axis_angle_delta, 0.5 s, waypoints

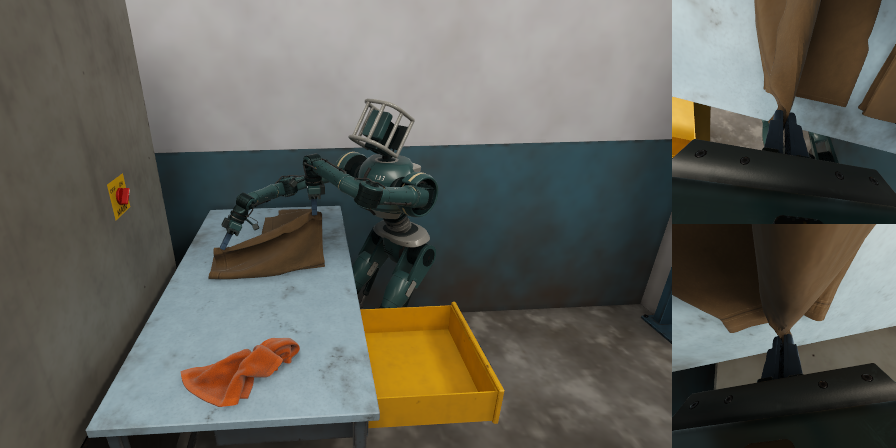R 718 -231 898, 55 -5 -84, 30 94 14, 3. L 387 -39 1031, 0 0 -100, -49 -87 0, 5. Base. Camera 1258 1300 1686, -54 -74 -41, -80 60 -1

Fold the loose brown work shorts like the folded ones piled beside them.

right position: 0.0 0.1 0.0; gripper: 0.0
left position: 0.0 0.1 0.0; rotation: -0.81 0.50 -0.30 0.2; gripper: 0.0
base: -2.0 -3.1 -0.2
